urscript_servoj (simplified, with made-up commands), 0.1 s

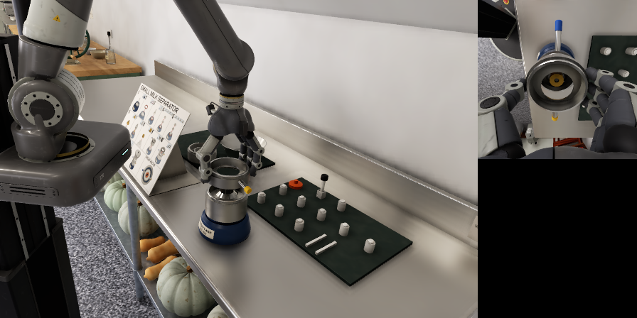R joints -21 12 4 132 -11 41 -25, 413 166 198, 1 2 -100, 77 63 2, 110, tips 0 -68 176, 30 58 178, 0 66 178, -30 58 178. Torso joints 915. Base. Camera 489 -637 620, -6 90 -44, 99 9 6
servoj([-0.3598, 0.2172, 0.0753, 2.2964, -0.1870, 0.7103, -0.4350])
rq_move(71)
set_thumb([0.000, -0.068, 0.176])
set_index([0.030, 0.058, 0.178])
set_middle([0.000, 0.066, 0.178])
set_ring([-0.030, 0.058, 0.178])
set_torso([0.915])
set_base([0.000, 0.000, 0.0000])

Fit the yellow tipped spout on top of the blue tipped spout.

servoj([-0.3700, 0.2531, 0.0710, 2.3051, -0.1941, 0.6581, -0.3994])
rq_move(96)
set_thumb([0.000, -0.048, 0.176])
set_index([0.030, 0.052, 0.178])
set_middle([0.000, 0.049, 0.178])
set_ring([-0.030, 0.051, 0.178])
set_base([0.000, 0.000, -0.0005])
